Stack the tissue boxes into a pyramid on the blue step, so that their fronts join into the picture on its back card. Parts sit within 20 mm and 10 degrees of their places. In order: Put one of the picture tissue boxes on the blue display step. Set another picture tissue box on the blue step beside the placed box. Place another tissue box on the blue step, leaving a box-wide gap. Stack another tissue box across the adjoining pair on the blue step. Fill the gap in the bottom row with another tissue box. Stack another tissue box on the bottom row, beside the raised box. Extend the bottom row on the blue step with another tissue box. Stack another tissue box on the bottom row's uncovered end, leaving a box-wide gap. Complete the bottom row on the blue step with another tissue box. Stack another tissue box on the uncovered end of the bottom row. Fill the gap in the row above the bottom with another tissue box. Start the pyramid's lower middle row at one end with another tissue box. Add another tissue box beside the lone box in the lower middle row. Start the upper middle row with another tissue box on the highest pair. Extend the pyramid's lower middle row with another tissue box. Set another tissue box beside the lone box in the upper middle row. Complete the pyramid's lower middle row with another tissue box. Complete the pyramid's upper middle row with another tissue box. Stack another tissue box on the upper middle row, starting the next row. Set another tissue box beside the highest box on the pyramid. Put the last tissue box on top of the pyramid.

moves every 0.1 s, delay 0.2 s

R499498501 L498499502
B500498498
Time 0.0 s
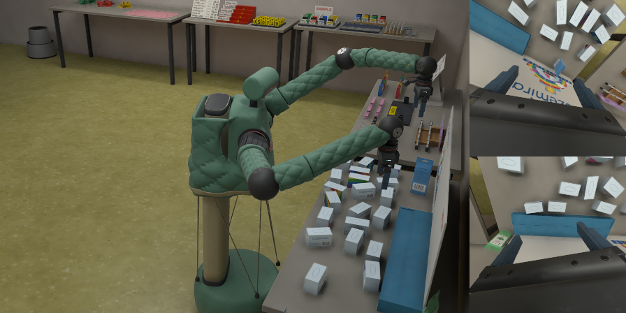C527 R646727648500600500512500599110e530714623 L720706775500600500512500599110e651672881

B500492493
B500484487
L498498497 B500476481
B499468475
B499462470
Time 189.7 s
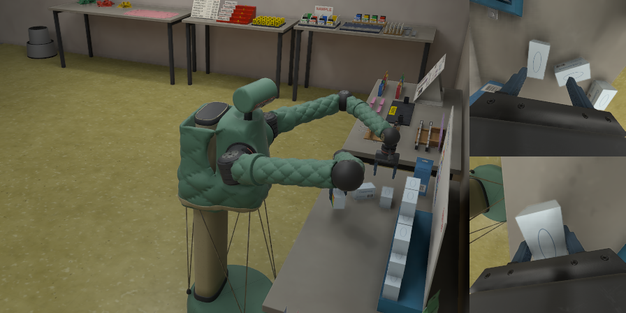C527 R632807743500600500600500498054e602710628 L696798776500600499407500537079e660739897

R506468444500506500500e454494460 L509519499
R507466442499507500500e453496462 L505512500
R507467444499507500500e455498467 L502504499
R507467444500506500500e456500471
R507466442500506500500e456501473
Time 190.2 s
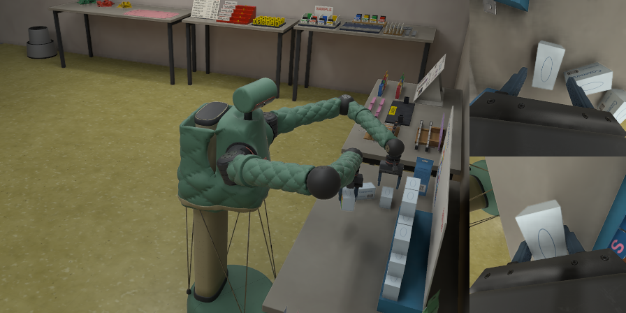C527 R637788710500600500599500485054e575705607 L701808775500600499407500536079e661743895

R506467442499507500500e459501477
R507466442499507500500e461502480
R507467443500506500500e465503484
R507467443500506500500e468503486
R507467443499507500500e473503489
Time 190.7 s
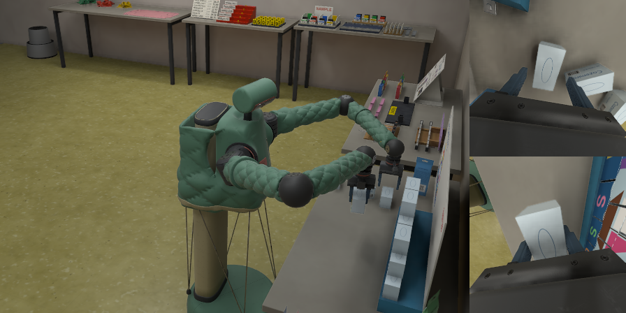C527 R641771679500600501596500474054e550705594 L701808775500600499407500536079e661743895

R507468444499506500500e477503491
R509468445499506500500e482502494
R513473451499505500500e492501497
R518480459499504500500e502501500
R526486465500503500500e513499504 L500499501500499500500
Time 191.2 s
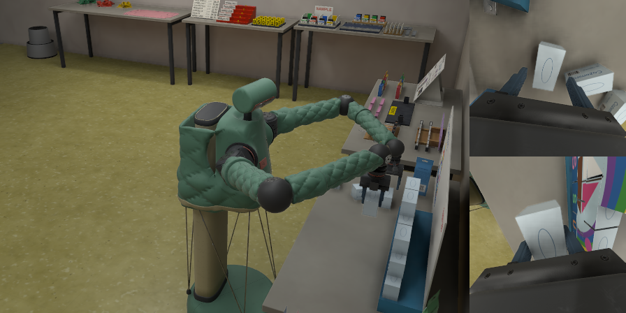C527 R645757653500600500593500464054e536706589 L701808775500600500407500536079e661743895

R530492472500502500500e521498507
R534497479e528498509 L499499501500500500500
R535501485e532500510
R531503489e530501510
R526502491 L499498501
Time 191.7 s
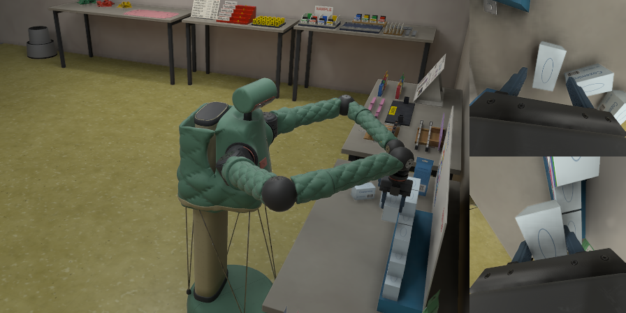C527 R661754638500600501592501461054e543705591 L701808775500600500406500535079e661743895

R517501493
R510500496
R504499498
R501498500
hold
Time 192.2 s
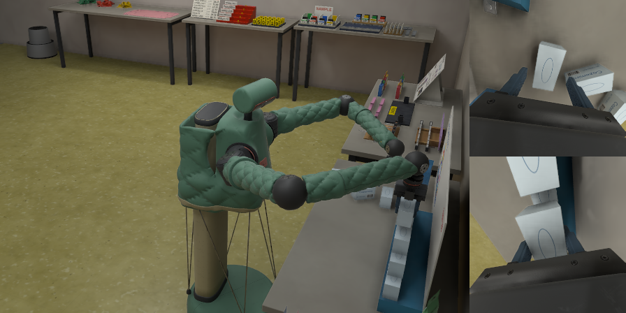C527 R670755635500600500592500461054e549705593 L701808775500600500406500535079e661743895

hold
hold
hold
R498498502 L499499501
L500499502
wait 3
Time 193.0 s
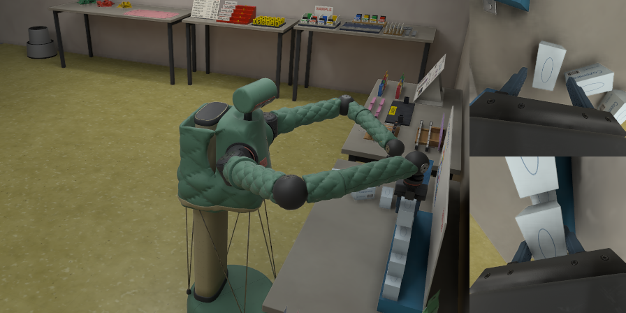C527 R670755635500600500592500461054e550705593 L701808775500600500406500535079e661743895

R502501504499501500500 L499505501
R505505507 L500513501
R505509507 L500522502
R503511504 L500527501
R500511502 L499527501
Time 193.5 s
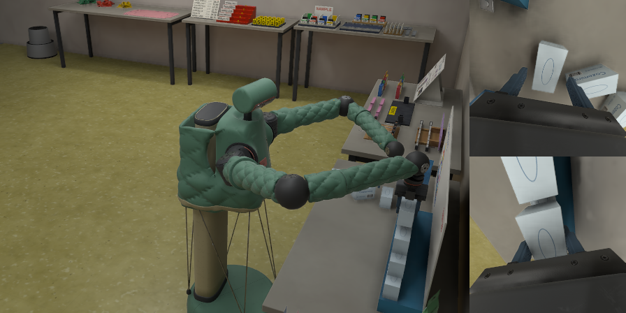C527 R672757637500600499592500460054e552705594 L701814775500600500406500535079e661746895

R499510501 L498525500
R498507500 L499518500
R498504500 L499512500
R499501500 L499504500
hold
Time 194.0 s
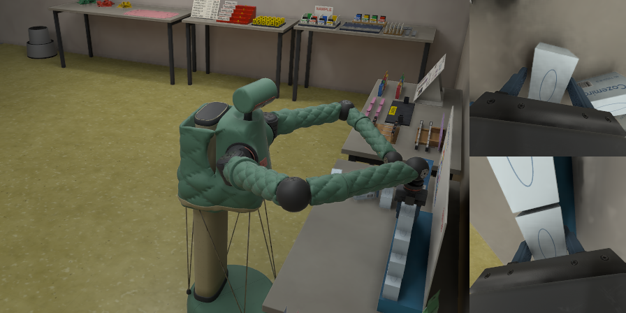C527 R672763637500600499592500460054e552707594 L701826775500600500406500535079e661751895

hold
R499499501500500500525 L499499501500500500474
hold
hold
hold
hold
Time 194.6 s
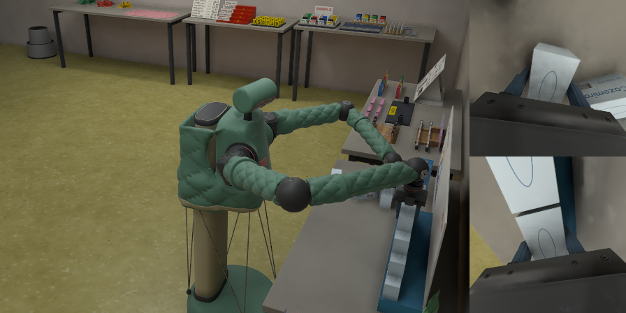C527 R672763637500600500592500461067e553708594 L701826776500600500406500535055e661751895

hold
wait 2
R499493500e507497504 L499494500
R499486500e507494505 L499489499500499500500
R498475500e507492506 L497481495500496500500
R496468500e506491506 L494475490500492500500e507490488
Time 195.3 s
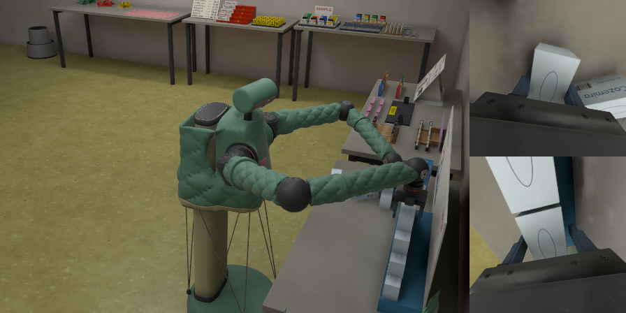C527 R672762637500600500592500461079e552706594 L701825775500600500406500535054e661750895

R489462497e499491503 L491467481500485500500
R481463493e491493499 L487462474500478500500
R471470487e481497494 L483459464500472500500
R462477483e473501490 L480458457501466500500
R454492479e465509486 L478458454500463500500
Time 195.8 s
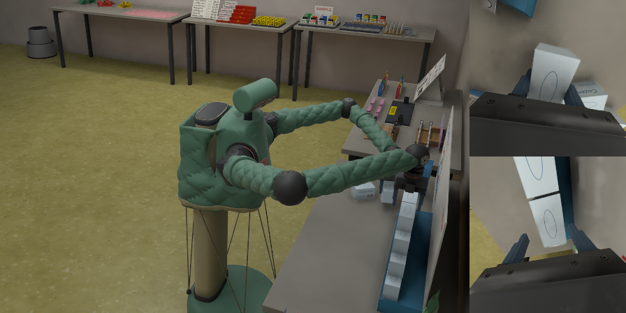C527 R667745635500600499592500460079e545701593 L697810766500600500400500509054e665743887

R449504478e460517483 L478458453500462500500
R448515478e458522483 L478459453500462500500
R449522478 L478457452500461500500
R453531480 L478459454500462500500
R455536482 L479458454500461500500
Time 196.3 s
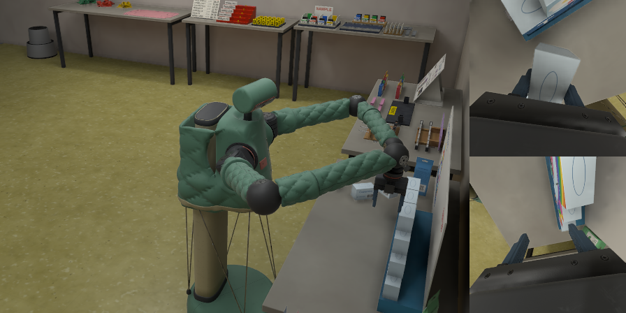C527 R642746624500600500592499461079e520710584 L686789741500600500417500445054e672731865

R459538484 L479459455500462500500e505472452
R460538484 L478458454499461500500
R466531487 L478458454499461500500
R473524490 L478458454500461500500
R481517494 L478458454500461500500
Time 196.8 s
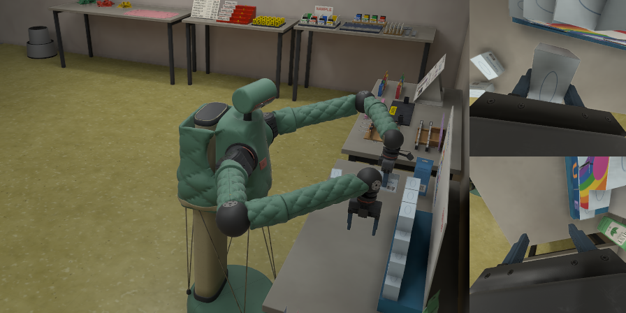C527 R620766614500600500592500461079e497727580 L674767716500600500473500404054e674715841

R488510496 L479460455500463500500
R494504500 L479459454500462500500
L479461453500462499500e484467446
L480466451499461499500e481469444
L482472450499463500500
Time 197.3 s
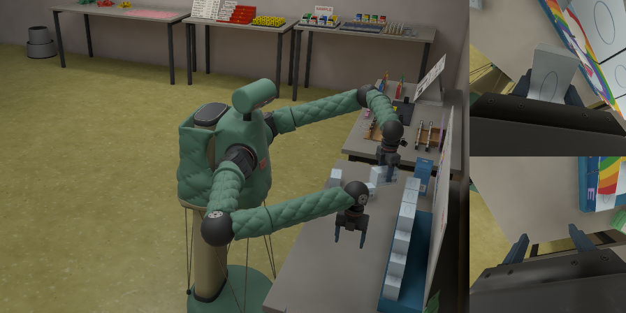C527 R613773611500600500592500461079e491732579 L663746691500600501542501409054e668697814

L489480450499466500500
L497487452500470500500
L508495459500477500500
L518500467499484500500
L528503475499491499500
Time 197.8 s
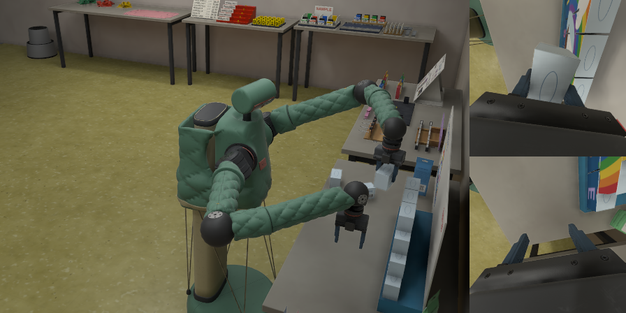C527 R613773611500600500592500460079e491732579 L657735664500600501587501450054e658687789

L532504482499496499500
L531503487
L526502491
L518502494
L512501497
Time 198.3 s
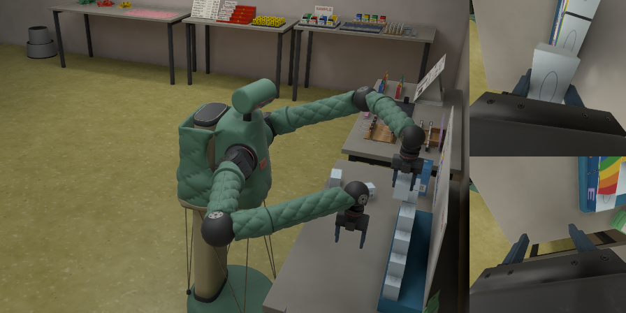C527 R613773611500600500592500461079e491732579 L672737652500600500592501461054e656692778

hold
L501498502
hold
hold
hold
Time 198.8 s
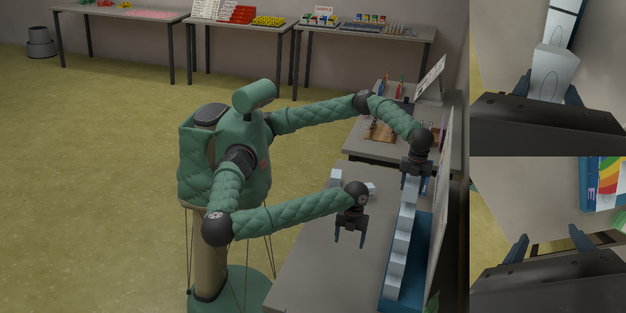C527 R613773611500600500592500460079e491732579 L677738650500600500592500461054e655693776

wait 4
L501503502
L502508502
L502513502
L501514501
L500512501
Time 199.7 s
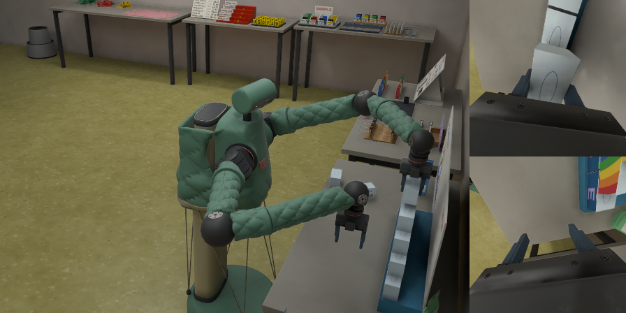C527 R613773611500600500592500461079e491732579 L677742650500600500592500461054e656695776

L499508502
hold
L499499502
hold
hold
L499499502500500500525
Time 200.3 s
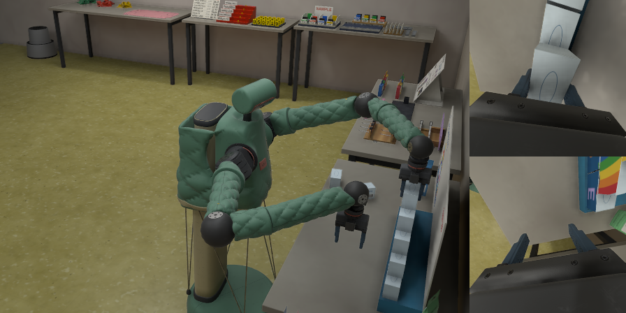C527 R613773611500600500592500460079e491732579 L678746650500600500592500461054e657697776

hold
hold
hold
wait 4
R500499507e506495500 L499492501
R501500515e509493500 L499485501
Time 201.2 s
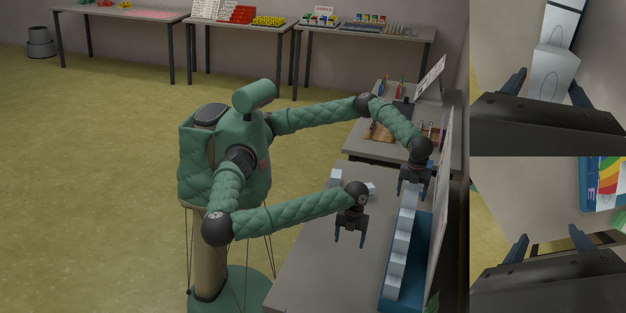C527 R613773611500600500592500460079e491732579 L678746650500600500592500461079e657697776

R503501526e514492500 L499475503
R504504537500499500500e520492500 L500469506
R507506549e527489500 L501465512
R508508557500499500500e535485502 L501466520
R509509563500498500500e540483503 L502473532
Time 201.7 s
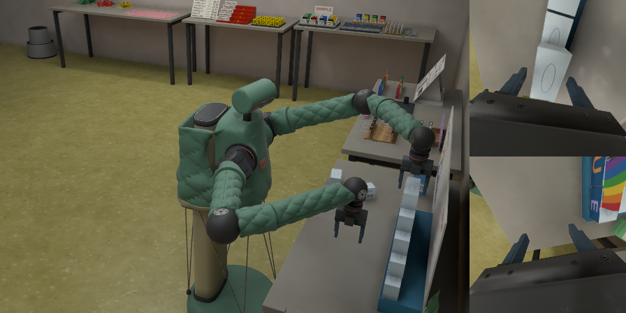C527 R615775626500600500592500461079e498727580 L678734652500600500592500461079e655691777

R509509566e545483505 L504483543
R509508567e548483507 L506494553
R508509565501499500500e550482510 L505503559
R508509564501498500500 L505507562
R508509564 L505507563
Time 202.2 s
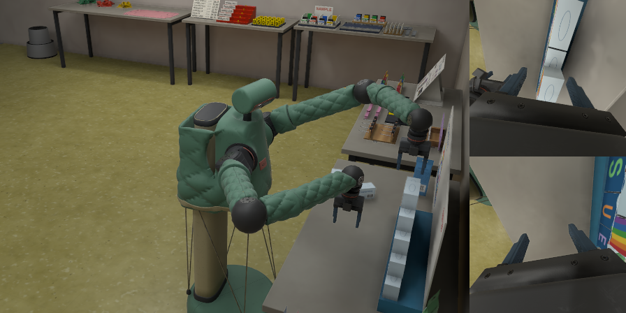C527 R620781659500600499593500463079e521717583 L681728675500600500592500461079e661687800

R508509565500499499500e561485520 L506508563
R509508565500498499500e563483525 L506508563
R508509565e563485528 L505508563
R508510565501499500500e564491531 L505508563
R508509564501499500500e563493535 L505507563
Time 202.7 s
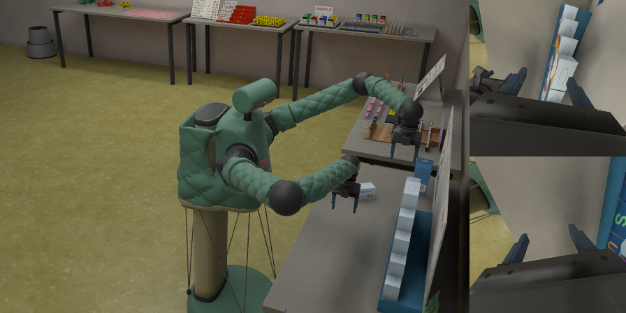C527 R625787693500600499594499466079e553707594 L685733708500600500592500461079e665689834

R509509565501499500500e564495540 L506507563
R509509566500498500500e564496545 L506508564
R509509565e561498548 L506508564
R508510566e558501550 L506508565
R508509566501499500500e554503552 L505508564
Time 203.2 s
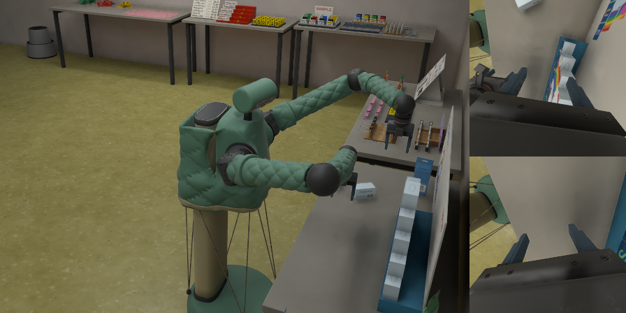C527 R631792727500600499595500468079e586702616 L688738741500600500592500461079e662695865

R508509564501498500500e550505554 L505508563
R508509563e546507555 L505508561
R508510564501499499500e543509558 L505508562
R508510564501498499500e539511559 L505508561
R508509562 L505507558
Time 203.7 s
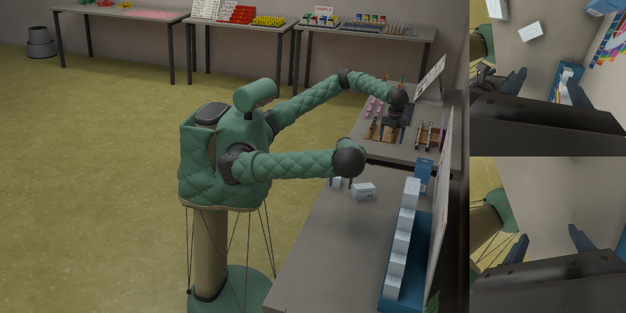C527 R636798762500600499595500470079e612702646 L692743775500600500592500461079e653704894

R508509562 L505507555
R508509562500499499500 L503506547e482517531
R508509562500498499500 L502504537e485513524
R508509561 L501502525e491509514
R508508558501499500500 L500501516
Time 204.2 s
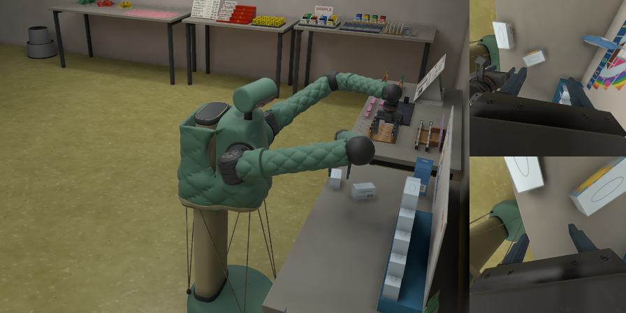C527 R641804796500600499596500473079e628706678 L696747803500600500592500461079e642713914

R506506549501499500500 L500499506
R505505539 L499498501
R503503526
R502501517
R500500508
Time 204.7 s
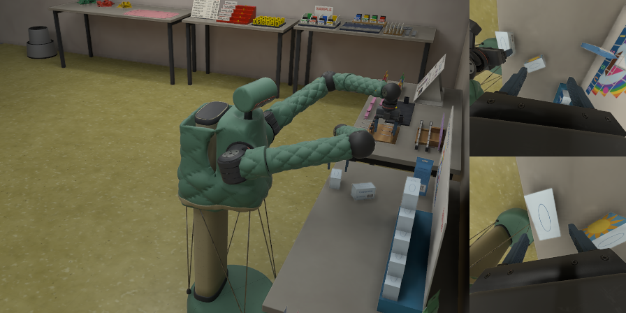C527 R645808821500600499597500474079e634712701 L696748807500600500592500461079e640715917

R499499502
hold
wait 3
R499499498 L498498497
hold
R499498498
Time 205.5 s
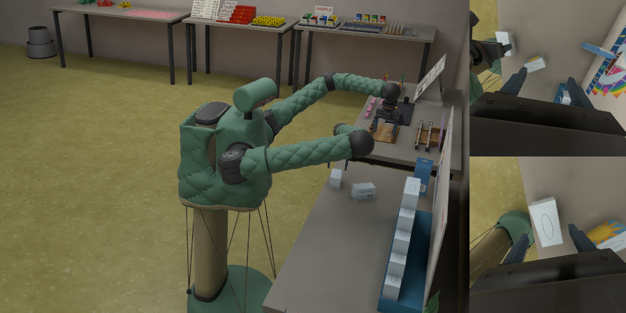C527 R645808823500600500597500474079e634713704 L696748807500600500592500461079e640715917

hold
hold
R498505499500499500500
R498513499e503510505
R498521500
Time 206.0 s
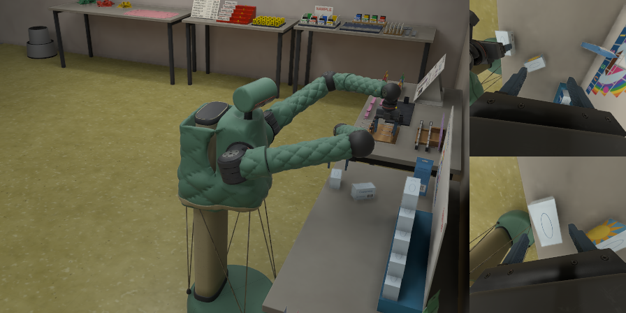C527 R646808822500600500597500474079e634713703 L696748807500600500592500461079e640715917

R499526500
R499528499
R499525499
R498518499
R498511500
